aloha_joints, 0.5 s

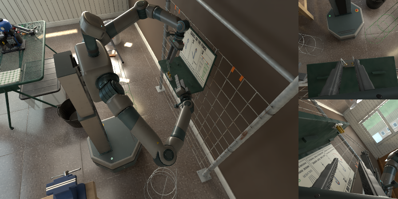R joints 36 63 -45 116 144 -29 -30, 564 -162 1080, 32 95 -6, -64 26 73, 55. L joints 109 13 -99 83 123 -93 66, 568 3 1127, -26 0 -97, 4 100 -1, 32. Torso joints 733. Base. Camera 17 -855 1959, 25 55 -80, 92 -40 1
[1.898, 0.230, -1.725, 1.444, 2.139, -1.631, 1.145, 0.25, 0.621, 1.108, -0.789, 2.032, 2.515, -0.512, -0.516, 0.43, 0.733, 0.000, 0.000, 0.000]

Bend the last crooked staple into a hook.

[1.852, 0.165, -1.725, 1.257, 2.190, -1.741, 1.037, 0.17, 0.620, 1.107, -0.789, 2.031, 2.516, -0.513, -0.517, 0.43, 0.733, 0.000, 0.000, 0.000]
